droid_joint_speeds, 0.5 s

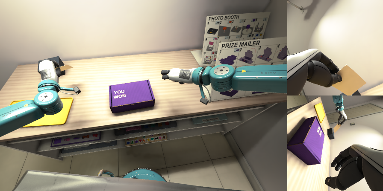R joints 101 44 -120 106 -14 -8 63, 556 -86 151, 60 20 -77, 6 95 29, 30, tips 15 25 125, 21 69 125, 4 69 125. L joints 22 66 -42 116 -40 -71 108, 547 440 187, 74 36 -57, -47 -34 -82, 0, tips 15 -43 124, 21 -53 125, 4 -54 125. Torso joints 278. Base. Head 5 54. Camera 152 6 563, 58 5 -81, 8 -100 0

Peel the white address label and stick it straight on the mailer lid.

[0.00, 0.00, 0.00, 0.00, 0.00, 0.00, 0.00, 0.69, 0.000, 0.000, 0.000, 0.000, 0.000, 0.000, 0.000, 0.000, 0.000, 0.13, -0.52, -0.24, 0.31, -0.24, -0.40, -0.53, 1.00, 0.000, 0.000, 0.000, 0.000, 0.000, 0.000, 0.000, 0.000, 0.000, -0.001, 0.000, 0.000, 0.000, 0.00, 0.00]
